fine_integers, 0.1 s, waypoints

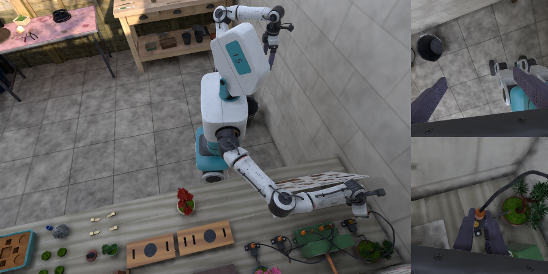R 661 -482 183, 55 -15 -82, -26 -97 0, 17. L 309 314 442, 0 0 -100, 0 -100 0, 128. Base. Camera -16 -761 1273, -4 56 -83, 100 -2 -6
66050,-48188,18322,29029,-3824,8988,1681,30859,31358,44162,-31407,-8,67,12800,0,0,0

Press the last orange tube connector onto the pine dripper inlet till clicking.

66104,-48244,15383,29030,-3816,8985,0,30868,31354,44160,-31401,-264,63,12800,18,0,0
